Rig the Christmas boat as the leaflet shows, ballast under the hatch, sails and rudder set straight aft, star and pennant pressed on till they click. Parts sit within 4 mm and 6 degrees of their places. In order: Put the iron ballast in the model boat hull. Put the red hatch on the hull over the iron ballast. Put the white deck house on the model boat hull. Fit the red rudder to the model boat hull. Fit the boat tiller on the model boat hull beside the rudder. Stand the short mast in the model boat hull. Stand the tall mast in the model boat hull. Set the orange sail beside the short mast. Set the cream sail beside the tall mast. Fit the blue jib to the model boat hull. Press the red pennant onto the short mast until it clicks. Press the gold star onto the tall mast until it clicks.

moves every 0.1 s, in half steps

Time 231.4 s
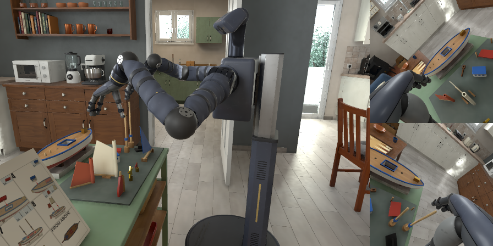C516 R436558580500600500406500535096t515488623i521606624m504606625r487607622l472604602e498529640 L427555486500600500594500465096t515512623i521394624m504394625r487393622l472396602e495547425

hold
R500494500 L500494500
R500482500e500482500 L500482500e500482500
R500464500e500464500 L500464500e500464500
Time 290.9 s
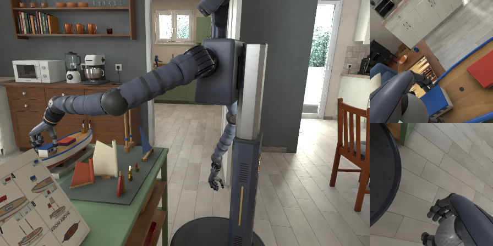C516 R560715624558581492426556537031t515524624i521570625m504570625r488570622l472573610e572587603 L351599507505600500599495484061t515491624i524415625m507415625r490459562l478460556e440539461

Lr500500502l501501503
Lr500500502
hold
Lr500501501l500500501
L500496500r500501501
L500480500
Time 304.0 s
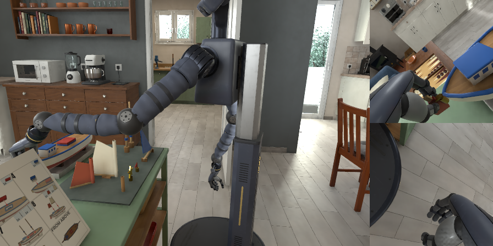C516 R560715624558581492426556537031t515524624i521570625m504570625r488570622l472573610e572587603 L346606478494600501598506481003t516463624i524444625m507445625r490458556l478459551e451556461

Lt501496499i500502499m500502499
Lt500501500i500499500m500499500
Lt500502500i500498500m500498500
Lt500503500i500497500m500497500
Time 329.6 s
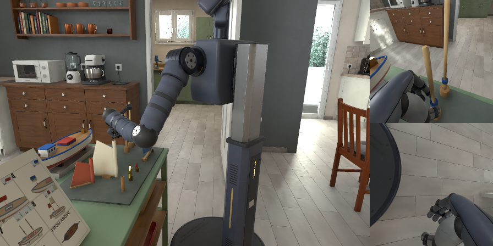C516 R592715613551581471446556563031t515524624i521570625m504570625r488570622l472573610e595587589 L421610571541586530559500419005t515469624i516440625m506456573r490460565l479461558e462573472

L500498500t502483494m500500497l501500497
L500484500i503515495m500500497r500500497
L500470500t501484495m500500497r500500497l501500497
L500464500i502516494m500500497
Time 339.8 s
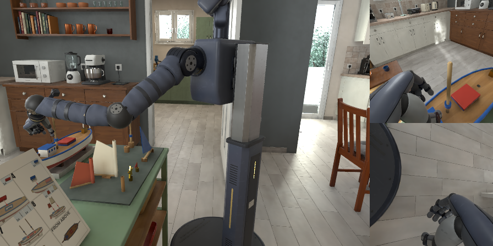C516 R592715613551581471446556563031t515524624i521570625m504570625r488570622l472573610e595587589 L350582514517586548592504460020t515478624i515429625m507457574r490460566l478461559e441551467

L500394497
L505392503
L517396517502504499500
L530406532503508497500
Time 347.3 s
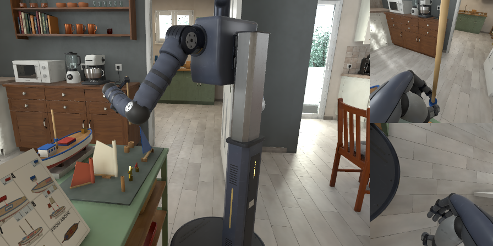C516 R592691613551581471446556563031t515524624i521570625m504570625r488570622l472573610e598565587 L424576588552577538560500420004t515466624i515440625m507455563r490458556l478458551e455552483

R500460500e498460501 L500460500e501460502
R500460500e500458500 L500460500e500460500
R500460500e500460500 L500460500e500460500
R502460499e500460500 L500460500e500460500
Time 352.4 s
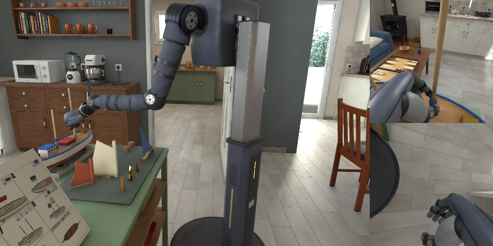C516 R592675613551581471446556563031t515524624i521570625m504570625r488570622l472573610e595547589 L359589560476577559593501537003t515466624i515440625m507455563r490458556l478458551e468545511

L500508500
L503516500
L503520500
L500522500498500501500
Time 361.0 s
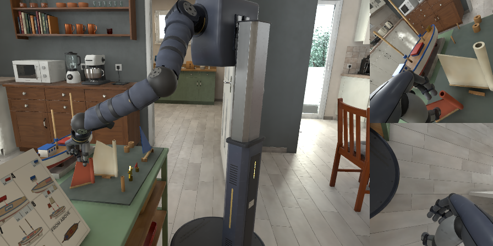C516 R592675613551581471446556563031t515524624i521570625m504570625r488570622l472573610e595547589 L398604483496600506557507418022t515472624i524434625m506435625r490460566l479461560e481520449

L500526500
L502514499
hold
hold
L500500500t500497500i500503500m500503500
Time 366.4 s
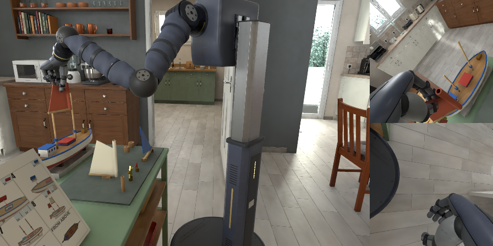C516 R592675613551581471446556563031t515524624i521570625m504570625r488570622l472573610e595547589 L375533500494600504585507447000t515460624i524447625m507447625r490457556l478458551e463522458

L424494556501462502500
L425498553501464502500
L429502552501466502500
L435504547503468503500
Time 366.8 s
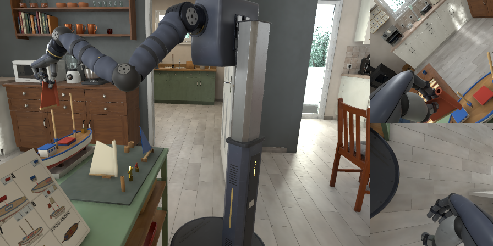C516 R592675613551581471446556563031t515524624i521570625m504570625r488570622l472573610e595547589 L359532511493600503596507472000t515460624i524447625m507447625r490457556l478458551e448518466

L455514533503476503500
L477524519501488502500
L494520508500496500500
hold
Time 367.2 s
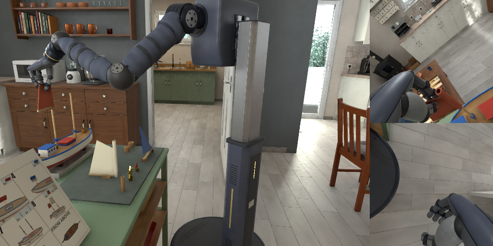C516 R592675613551581471446556563031t515524624i521570625m504570625r488570622l472573610e595547589 L352535516493600503598508483000t515460624i524447625m507447625r490457556l478458551e444518471

hold
hold
L500504500500498503500
L500508500500496506500
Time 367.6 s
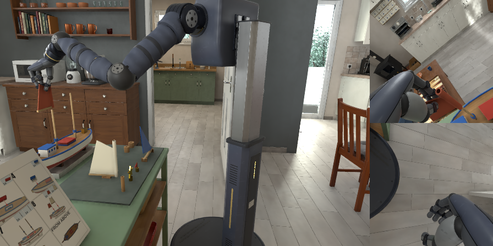C516 R592675613551581471446556563031t515524624i521570625m504570625r488570622l472573610e595547589 L352536516491600503598509483000t515460624i524447625m507447625r490457556l478458551e444519471

L503510500498496504500
L503510500498496504500
L501512502
L500514500
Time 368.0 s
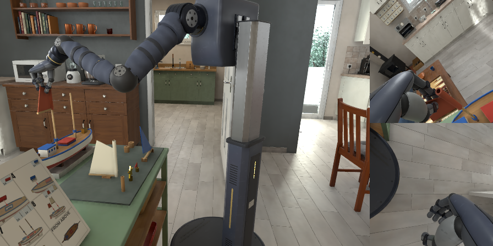C516 R592675613551581471446556563031t515524624i521570625m504570625r488570622l472573610e595547589 L352538516488599502598512486000t515460624i524447625m507447625r490457556l478458551e446521471

hold
hold
hold
L500524500
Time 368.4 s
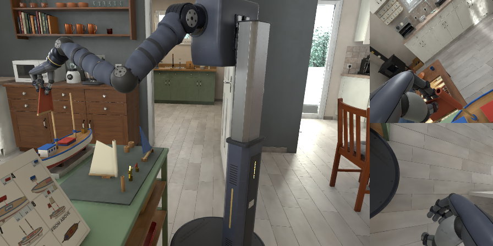C516 R592675613551581471446556563031t515524624i521570625m504570625r488570622l472573610e595547589 L352539516488599502598512486000t515460624i524447625m507447625r490457556l478458551e447521472

L500552500
L501570502
L500574500500498500500
L500576500
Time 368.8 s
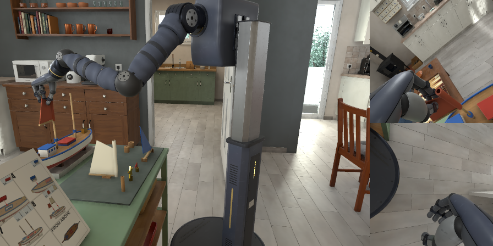C516 R592675613551581471446556563031t515524624i521570625m504570625r488570622l472573610e595547589 L352552516489599502598511486000t515460624i524447625m507447625r490457556l478458551e450525473

L500574500
L502570499500500500500
L502564499
L500548500
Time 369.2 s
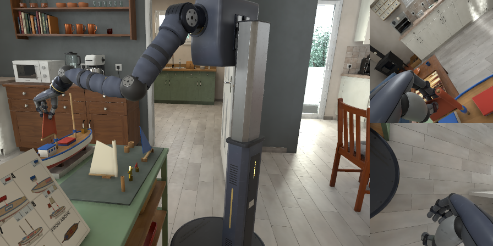C516 R592675613551581471446556563031t515524624i521570625m504570625r488570622l472573610e595547589 L352568516489599502598511487000t515460624i524447625m507447625r490457556l478458551e454529476

L501532502500500500500
L501514502
L500504500
hold
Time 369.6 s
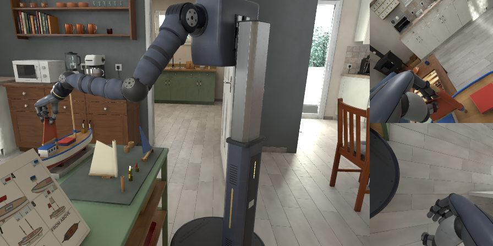C516 R592675613551581471446556563031t515524624i521570625m504570625r488570622l472573610e595547589 L352572516489599502598511487000t515460624i524447625m507447625r490457556l478458551e454530477

Lt501489497i499505498m499507497
Lt501492497i499504498m499505497
Lt500497499i500501499m500502499
Lt500501500i500499500m500499500
Lt500502500i500498500m500498500
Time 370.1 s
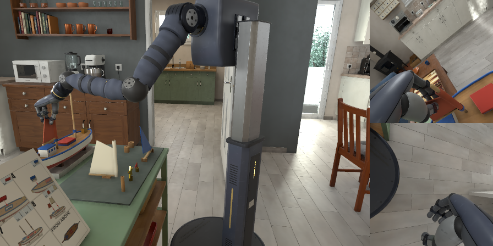C516 R592675613551581471446556563031t515524624i521570625m504570625r488570622l472573610e595547589 L352572516489599502598511487001t515462624i524446625m507446625r490457556l478458551e454530477

Lt500503500i500497500m500496500
Lt500504500i500495500m500495500
Lt500509500i500490500m500490500r500502504l500502504
Lt500507500r500501503l500501503
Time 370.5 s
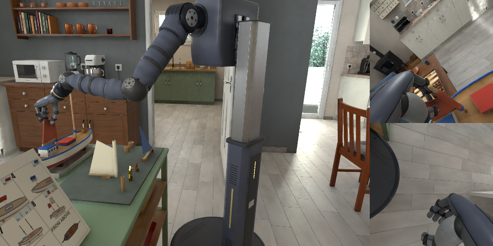C516 R592675613551581471446556563031t515524624i521570625m504570625r488570622l472573610e595547589 L352572516489599502599511487015t515468624i524439625m507438625r490458558l478459553e454530477

Lr500502507l501502506
Lr500500504l501501503
Lr500500504l500500502
Lt500501501r500500502l500500502
Lr500500502l501501502
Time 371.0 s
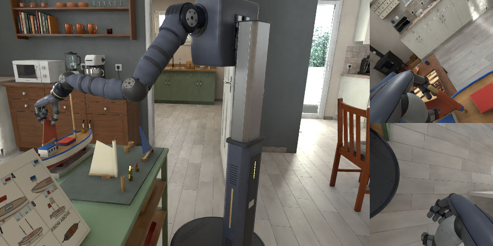C516 R592675613551581471446556563031t515524624i521570625m504570625r488570622l472573610e595547589 L352572516489599502599511487022t515472624i524435625m507435625r490459564l478461557e454530477

Lr500500502l501501503
Lr500500502
L500496500m499500501r500501501
L500478500
L502456499
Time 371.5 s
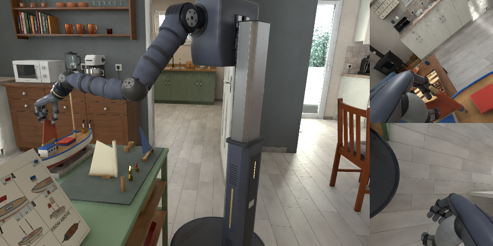C516 R592675613551581471446556563031t515524624i521570625m504570625r488570622l472573610e595547589 L352570516489599502599511487022t515472625i524435625m506435626r490460566l479461560e454530477

L502438499
L503432497500502500500
L516434497500512500500
L532444494499522498500
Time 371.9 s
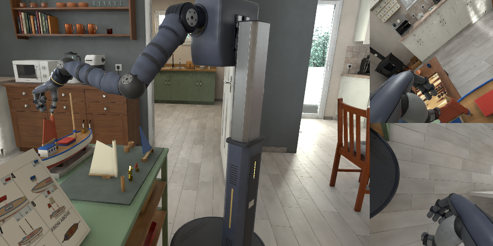C516 R592675613551581471446556563031t515524624i521570625m504570625r488570622l472573610e595547589 L354556515489599503598511483022t515472625i524435625m506435626r490460566l479461560e452526472

L545468491499530498500
L552488487499536498500
L556498486499538498500
L556500489500538497500
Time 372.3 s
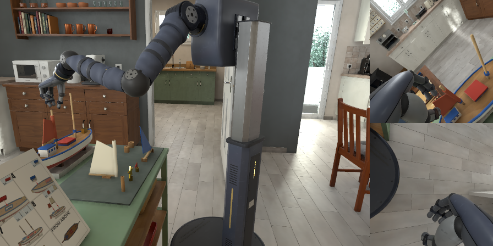C516 R592675613551581471446556563031t515524624i521570625m504570625r488570622l472573610e595547589 L364552513490599504591510460022t515472625i524435625m506435626r490460566l479461560e458523462

L556502489500538497500
L553500489500538500500
L555500487500538500500
L555500487499538498500
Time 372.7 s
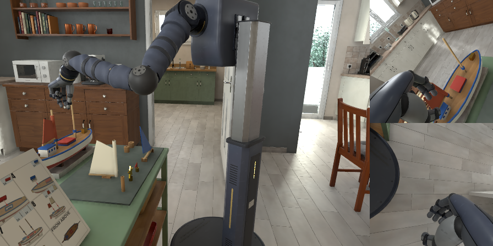C516 R592675613551581471446556563031t515524624i521570625m504570625r488570622l472573610e595547589 L376552511492599506576510436022t515472625i524435625m506435626r490460566l479461560e466519454

L555502487499538498500
L556504489499538498500
L556508489499538498500
L556512489499538498500
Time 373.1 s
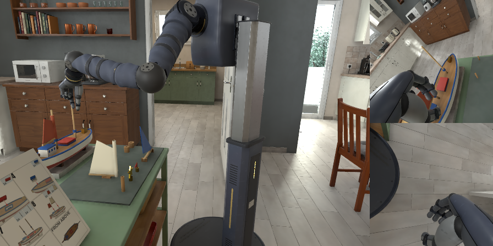C516 R592675613551581471446556563031t515524624i521570625m504570625r488570622l472573610e595547589 L388553508494600507555509417022t515472625i524435625m506435626r490460566l479461560e473517449

L555518487500538497500
L555524487500538497500
L555534487499538498500
L556546489499538498500
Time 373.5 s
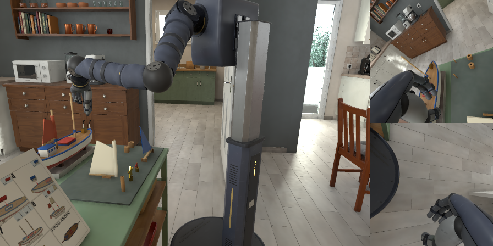C516 R592675613551581471446556563031t515524624i521570625m504570625r488570622l472573610e595547589 L400558505497600507530508405022t515472625i524435625m506435626r490460566l479461560e478516446

L556562489499538498500
L553574489499536498500
L549582490499534498500
L545582491499530498500
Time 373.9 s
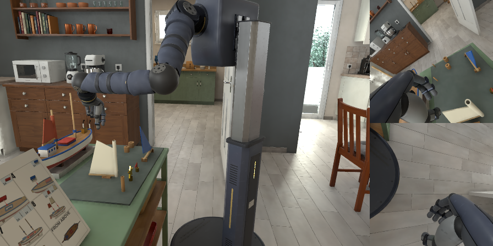C516 R592675613551581471446556563031t515524624i521570625m504570625r488570622l472573610e595547589 L412573503499600507503507400022t515472625i524435625m506435626r490460566l479461560e482518447

L533564493499524498500
L523542496500516500500
L512520498
L504506499
